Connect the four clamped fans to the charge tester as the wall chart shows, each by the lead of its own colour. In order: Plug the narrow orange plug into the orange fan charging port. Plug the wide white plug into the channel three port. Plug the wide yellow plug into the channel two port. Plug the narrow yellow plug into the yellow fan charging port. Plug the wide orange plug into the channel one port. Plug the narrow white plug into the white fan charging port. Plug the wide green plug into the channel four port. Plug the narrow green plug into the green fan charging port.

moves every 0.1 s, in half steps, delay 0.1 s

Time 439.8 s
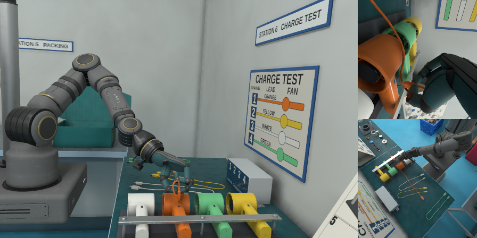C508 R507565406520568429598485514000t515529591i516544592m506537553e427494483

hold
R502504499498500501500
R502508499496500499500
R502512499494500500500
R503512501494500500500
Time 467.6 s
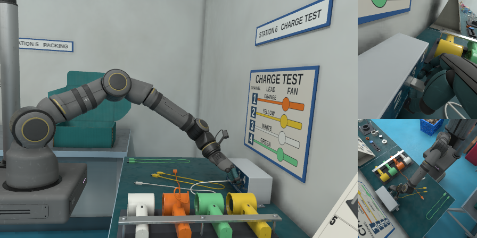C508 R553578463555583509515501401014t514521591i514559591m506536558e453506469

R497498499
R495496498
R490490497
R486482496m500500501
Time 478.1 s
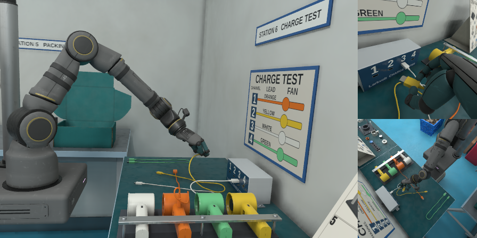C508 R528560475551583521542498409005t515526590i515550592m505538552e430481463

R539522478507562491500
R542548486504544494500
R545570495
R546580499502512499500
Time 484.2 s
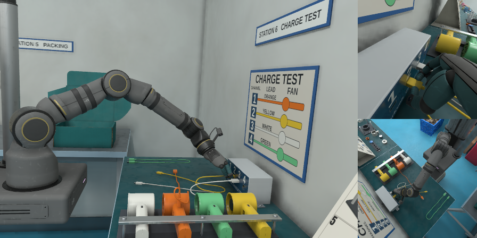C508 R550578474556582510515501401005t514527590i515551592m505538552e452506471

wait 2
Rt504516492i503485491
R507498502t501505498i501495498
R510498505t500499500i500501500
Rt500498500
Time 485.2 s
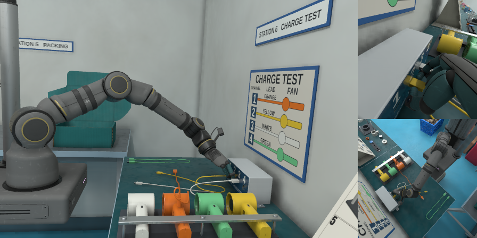C508 R551578474556582510515501401009t514524590i515554592m505538552e453507470

Ri499502500
R499498498m500500501
R495496498m500499505
R490490497m500498506
R486480496i500499500m500499506
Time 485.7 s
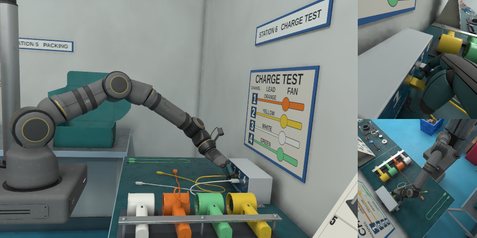C508 R551578474556582510515501401012t514523590i514557592m505537554e452507470

R480462496m500500505
R472446497501496497500t501500500m500501504
R458432508502490493500
R444430522504482488500
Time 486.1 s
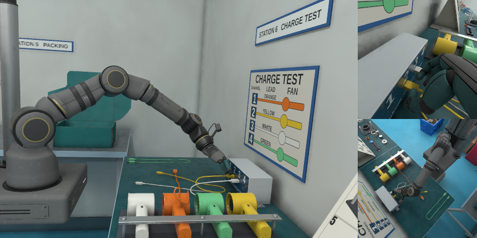C508 R548571474557581511516501401011t514523590i514556592m505536561e447498469

R427442540505470479500
R415456555508458474500
R411472561509452471500
R415484559507450472500e411452506
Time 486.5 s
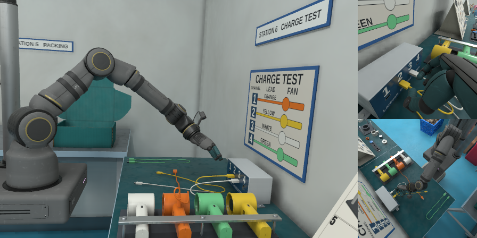C508 R536562481564573524534501406011t515522590i514556592m505537562e433486469

R425492552505452477500e425466505
R435498544502454480500
R443500537500456483500
R448502533499454484500
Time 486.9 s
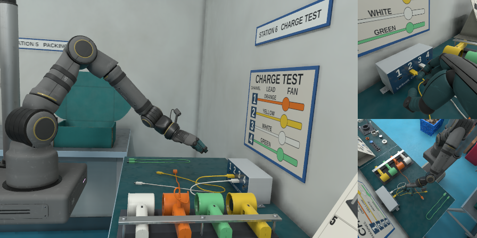C508 R525560489565565541555498416011t515522590i514556592m505537562e424481469

R451502530497452484500
R453504529493450486500
R456506526491446486500
R458508525490444489500
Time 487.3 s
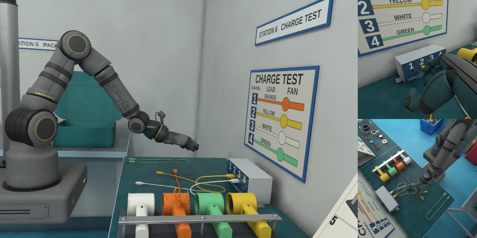C508 R517560494558560555574490433011t515522590i514556592m505537562e421479465

R460510520490440491500
R464512517489438491500
R467514514487436494500
R469514513486434496500
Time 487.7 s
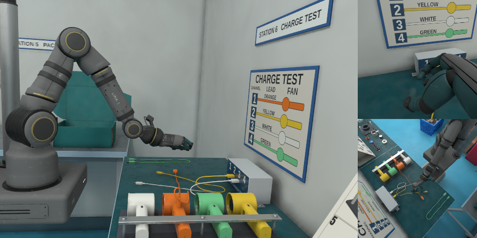C508 R510562498542561567590481460011t515522590i514556592m505537562e423477461

R471512508485434499500
R475512507484432501500
R478514503484430503500
R481514500484428503500
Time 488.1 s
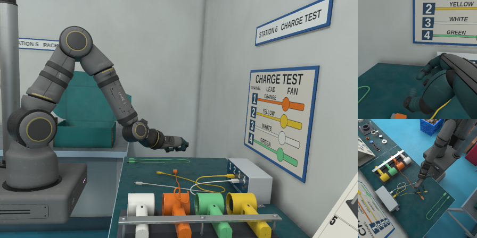C508 R503564501514567573598478501011t515522590i514556592m505537562e428477456

R482516498483426506500e542520500
R482516498484422510500e548528509
R482518496483420512500
R483518495484416514500
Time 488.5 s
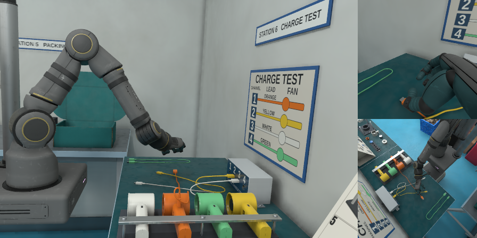C508 R500566501487572568591482537011t515522590i514556592m505537562e433480456

R483520493487416517500
R485522494488418519500
R485534494489428518500
R488548496490442514500
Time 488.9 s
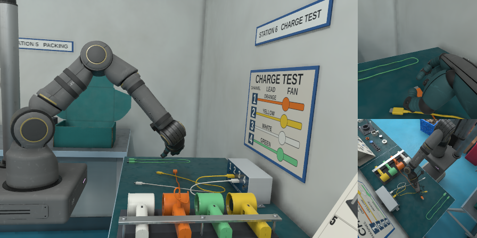C508 R496569501453574548565493575011t515522590i514556592m505537562e443488459

R490560497495462510500
R495566498498478505500
R499554498
R499538498
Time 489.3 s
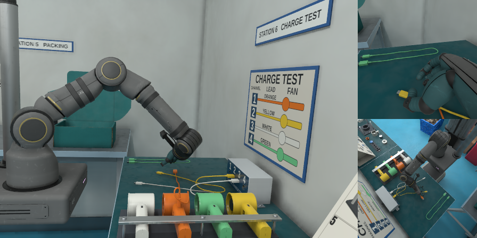C508 R494578499437572530544500590011t515522590i514556592m505537562e452498461

R500520500
hold
hold
hold
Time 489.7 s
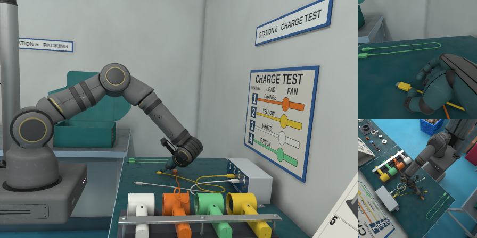C508 R494583499437572529542500591011t515522590i514556592m505537562e454502462

R499500498
R494502502500502500500
R489506506500504500500
R482510510500506500500
R481516511500506500500
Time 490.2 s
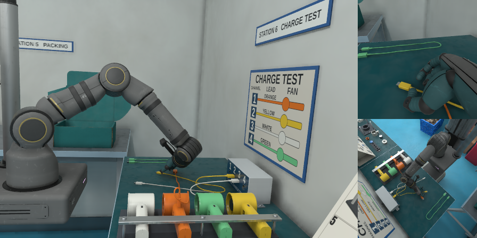C508 R493584500437572530543500590011t515522590i514556592m505537562e454501462

R484520508
R491522505
R496518501
R500512500
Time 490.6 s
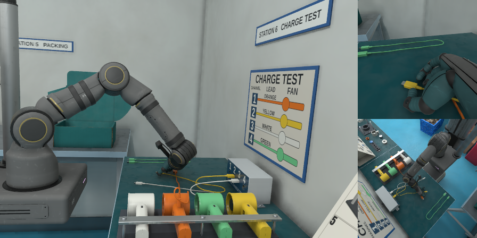C508 R490587502438572531545500589011t515522590i514556592m505537562e453501463

R499506498
R499504498
hold
Ri500501500
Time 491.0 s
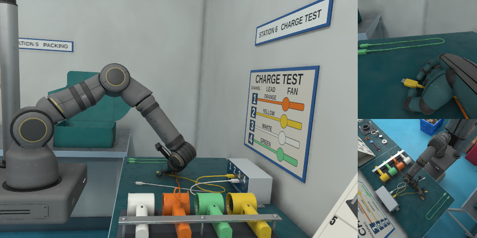C508 R490588502438572532545500589011t515523590i515556591m505537562e453502463

hold
hold
Rt499500501
hold
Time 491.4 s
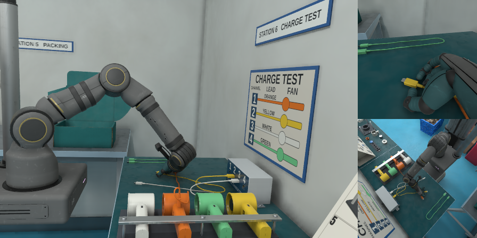C508 R490588502438572532545500589011t515523590i515556591m505537562e453502463

R500504500t499499501i499500501
R500506500
hold
Rt498499501i499501501
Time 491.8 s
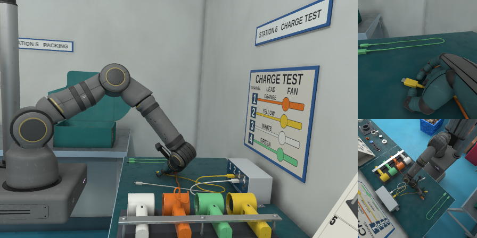C508 R490588502438572531545500589011t515523590i515556591m505537562e454502463

hold
hold
Rt499505501i500496501
hold
Rt500505500i501495500
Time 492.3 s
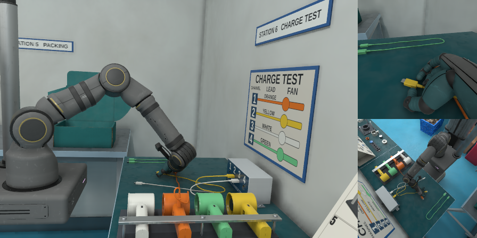C508 R490588502438572532545500589008t515525591i515554592m505537562e454502463

Ri500495500
Ri500495500
Ri500495500
R499504496t499502500
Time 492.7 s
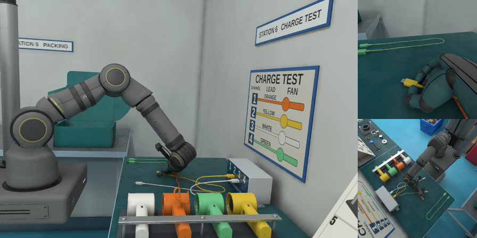C508 R490588502438572532545500589004t516527591i515550591m505537562e454502463

R497500497t499499500i500499500
R499494496t499502499i500497499m500500499
R499488498t500505497i501494497m500500497
R499480498
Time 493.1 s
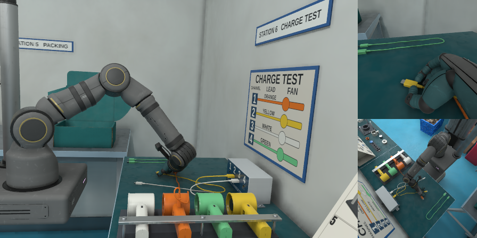C508 R490588502438572531545500589003t515527591i515549591m505537561e453501463

R499476498t500503499i501496499m500500497
R499476498t500502499i501497499m500500497
R500478500
R500484500m500500498
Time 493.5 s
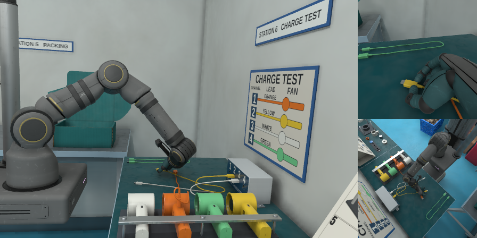C508 R490584502438572531545500589003t515527590i516548592m505537557e452499463

hold
hold
hold
hold
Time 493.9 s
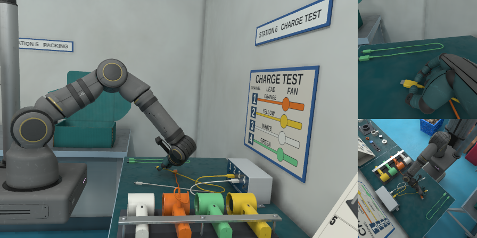C508 R490583502438572531545500589003t515527590i516548592m505537556e451498463

hold
hold
hold
hold
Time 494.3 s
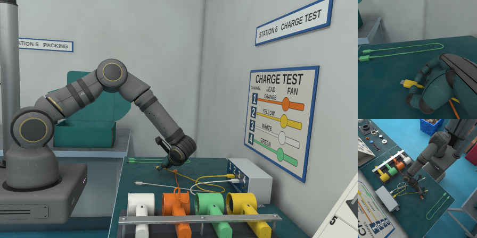C508 R490583502438572531545500589003t515527590i516548592m505537556e451498463

hold
hold
hold
hold
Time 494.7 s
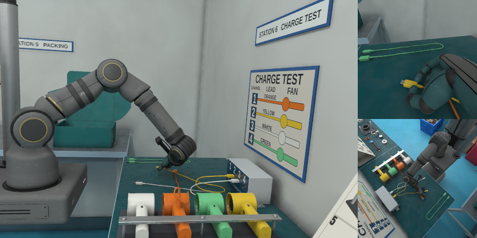C508 R490583502438572531545500589003t515527590i516548592m505537556e451498463

R501486497t500504498i500496498
R503472497m500500499
R509450489501498496500i500495498m500501498
R519436474498496488500t500505499i501495498
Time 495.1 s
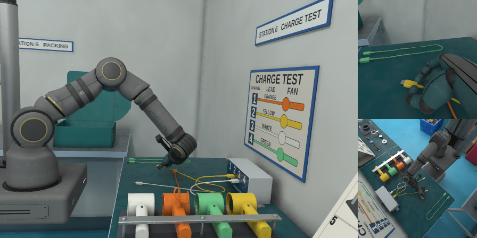C508 R491579501438572531545500589002t515528590i515548592m505537555e450497462

R539438448494490477500m500501498
R560448422490484465500
R577464399487480456500
R584470388487478450500
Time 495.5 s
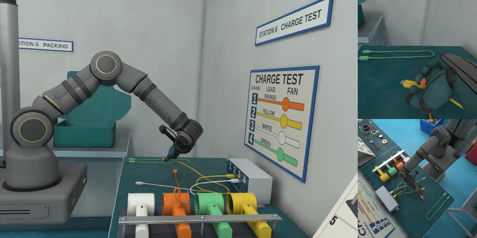C508 R499571491450583524538497592003t515528591i516548592m505538553e449493458

R586474383488478447500
R586474381489480444500
R583474380490480442500
R581472379492482439500
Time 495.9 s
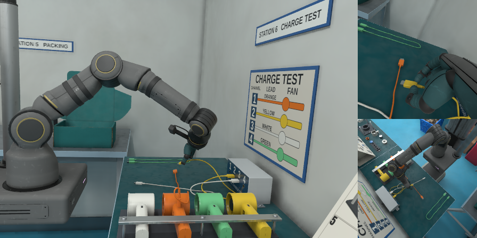C508 R512567474471595515527493596003t515528591i516548592m505538553e451494454

R578472378492482435500
R578470376494484434500
R575472374495486432500
R572474373497486429500
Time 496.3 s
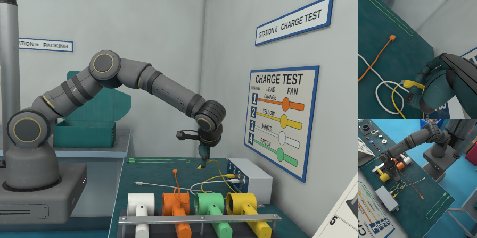C508 R528563452510599511513488598003t514528591i516548592m505538553e454494444

R569476370496488427500t501505498
R567480369497488425500
R567484369497490423500
R562494373497490425500
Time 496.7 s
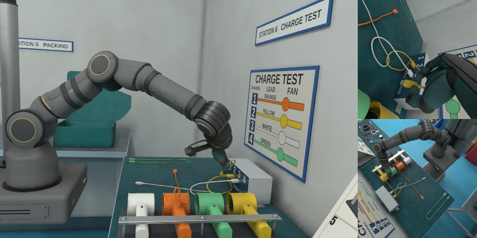C508 R541559431548587512500486599003t515528591i516548592m505538553e456497434

R552508387499492437500t501506497i501494496
R540522408499492449500t501507497i501493496
R525534438500496468500t501508496i501492495
R513538464t501509496i502491495
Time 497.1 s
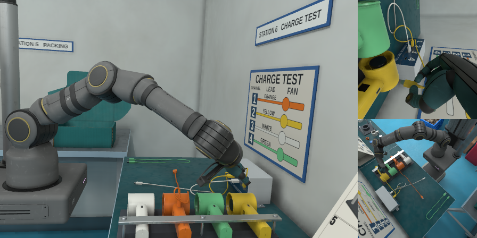C508 R549561415571569515491488599003t515528591i515548592m505538553e459505423

R505534483t501510495i502490494m500500499
R500524494t501509496i502491495
R499514498t501505498i501494497
Rt501504498i501495497
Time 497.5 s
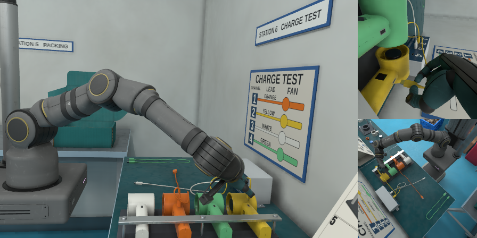C508 R550565413573567515491488599002t515528591i516548592m505538552e460508422

R500502500
hold
hold
hold
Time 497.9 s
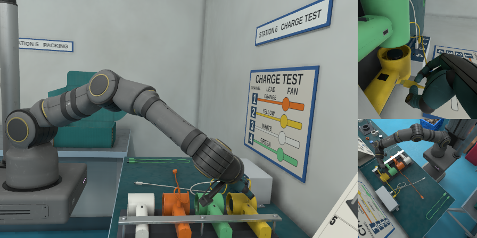C508 R550566413573567515491488599003t515528590i516548592m505538552e460508422

R500502500501498497500
R500504500502496493500
R502508499503496490500
R502510499504496492500
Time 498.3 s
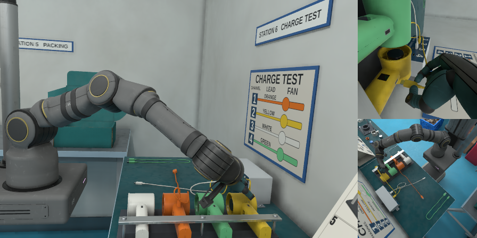C508 R550566413574565516490488599003t515528590i516548592m505538552e460508421

R502510499502498495500
R501508502
R501508502
R500508500
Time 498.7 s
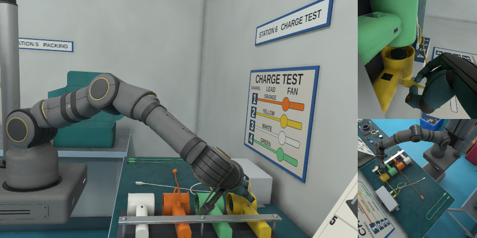C508 R550568414576563518488487598003t515528590i515548592m505538552e461510420

R500508500
hold
R500506500t501506497i501494497
Rt501507497
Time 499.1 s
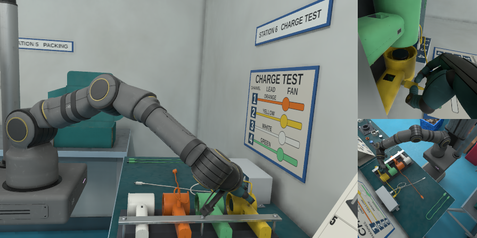C508 R550569414576562518488487598003t515528590i515548592m505538552e461510420

Rt501508496i501493496
Rt502509496i502492495
Rt502510496i502491495
Rt502510495i502490494
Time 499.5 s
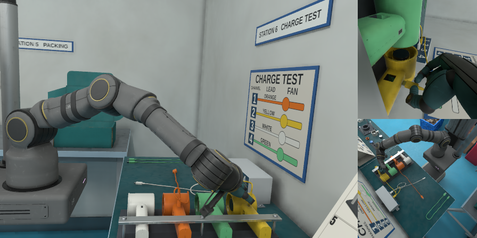C508 R550569414576562518488487598002t514528590i516548592m505538552e461510420

R500502500500504500500t502515491i502485490m500500501
R500504500500512500500t504521487i504481486
R498504501500516500500
R496504501500516500500i504480485
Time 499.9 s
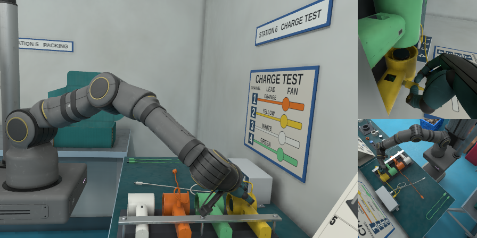C508 R550569413577562514493487599002t514528591i515548592m505538553e460508421

R496506501500506500500t504522486
R498506501500494500500m500500499
R502506499501482502500
R506508498501478502500
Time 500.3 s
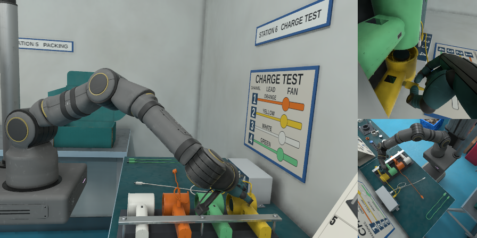C508 R550569414577562514492487599002t513528591i516548592m505538553e460508421

R506508500501482502500
R504508501500494500500
R503508501500506500500
R500508500500518500500
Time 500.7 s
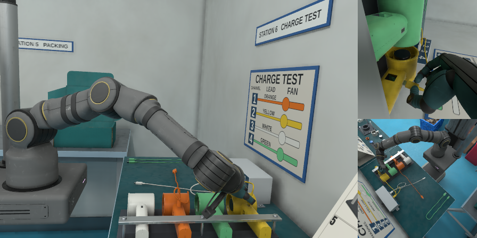C508 R551569414576562519486487598002t513528591i516548592m505538552e461512419

R498508501500518500500
R498506501501508502500
R498506501501498502500
hold
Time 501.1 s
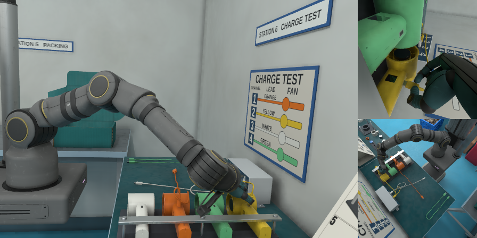C508 R550569414577562514493487599002t513528591i516548592m505538552e460508421

hold
R499508498500498500500
hold
hold
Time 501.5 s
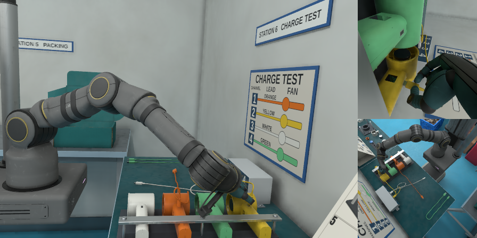C508 R550569414577562516491487599002t513528591i516548592m505538552e461509421

R500508500501506502500t506522485
R500508500501512502500
R498508501501512502500
R496508499
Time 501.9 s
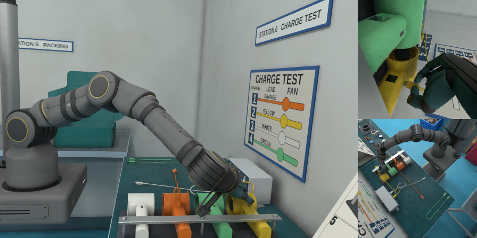C508 R550570414577562513494486599002t513528591i516548592m505538552e460508421

R496510499500498500500
R497510499500486500500
R502510499500478500500
R506510498501478502500
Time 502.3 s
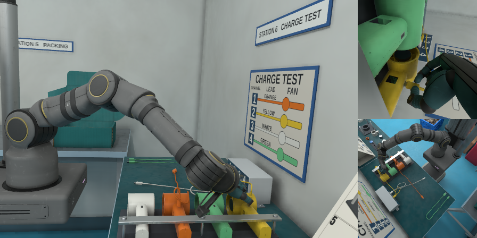C508 R550570414577562515492487599002t512529591i516548592m505538552e460508421

R506510500501488502500
R504512501501500502500
R503510501501514502500
R498510501501522502500
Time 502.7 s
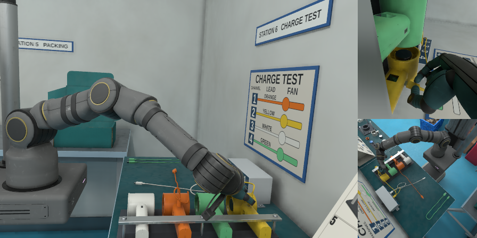C508 R551570414576562518488486598002t512529590i515549593m505538552e461511420

R496510499499522503500
hold
R497510499498500501500
R500508500500490500500t508521485
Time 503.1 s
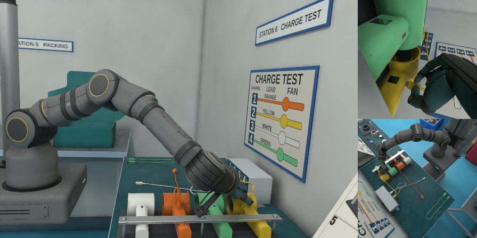C508 R550571413577562511496487599002t512529590i516549593m505538552e460507422

R502508499500488500500
hold
R500508500501496502500
hold
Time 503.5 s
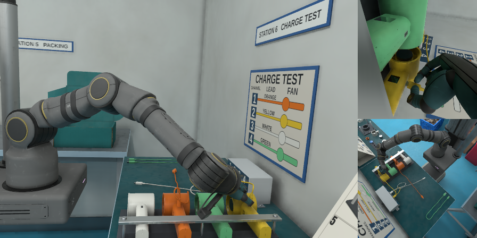C508 R550570413577562515491487599002t513529590i516549593m505538552e461510421

hold
hold
R497504499t504512494i502488493
R497502497t500499500i500499500
